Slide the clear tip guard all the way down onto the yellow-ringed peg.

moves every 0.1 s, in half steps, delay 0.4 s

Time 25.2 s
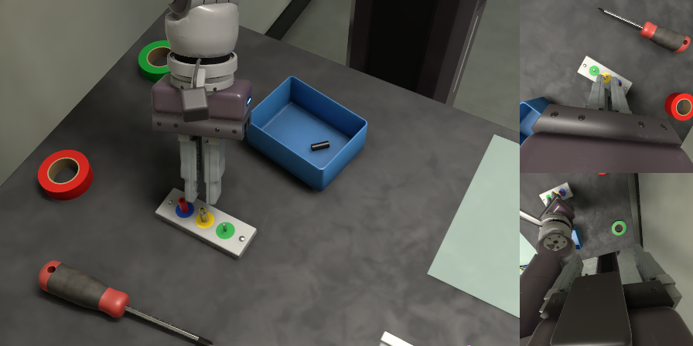C557 R463592386500600500421500562094e481484430 L476646339492588453401500517013e509534382

hold
hold
hold
hold
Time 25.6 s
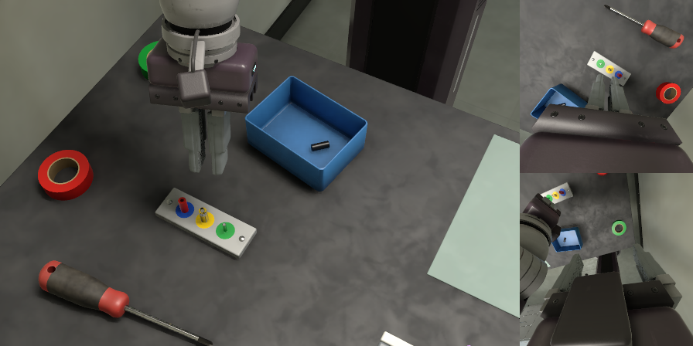C557 R463592386500600500421500562094e481484430 L480634341494595469401500517013e511518376

hold
hold
hold
hold
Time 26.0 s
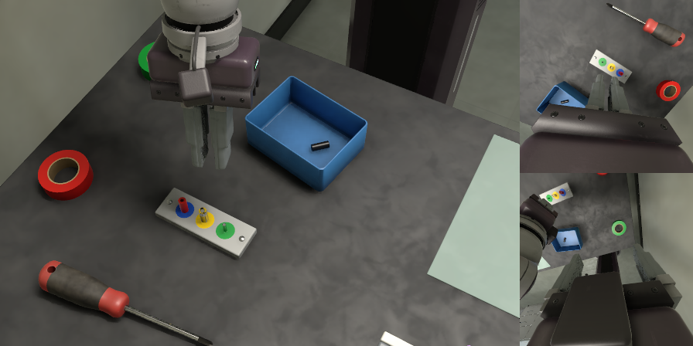C557 R463592386500600500421500562094e481484430 L481633341495596471401500517013e511516376

hold
hold
hold
hold
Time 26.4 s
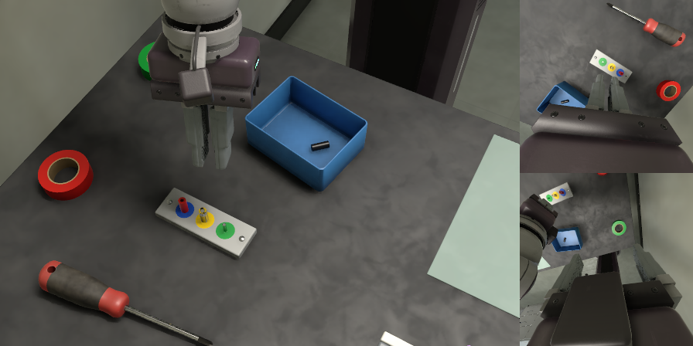C557 R463592386500600500421500562094e481484430 L481633341495596471401500517013e511516376

hold
hold
hold
hold
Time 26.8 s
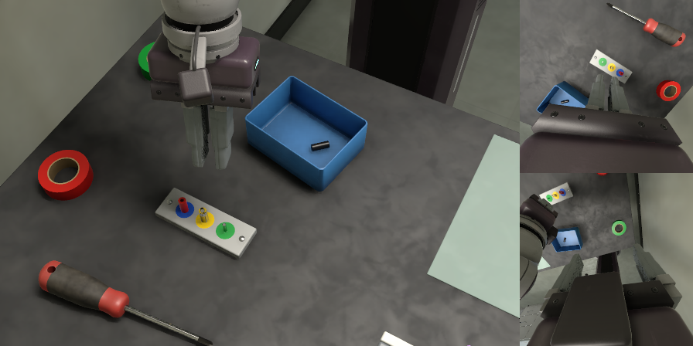C557 R463592386500600500421500562094e481484430 L481633341495596471401500517013e511516376

done
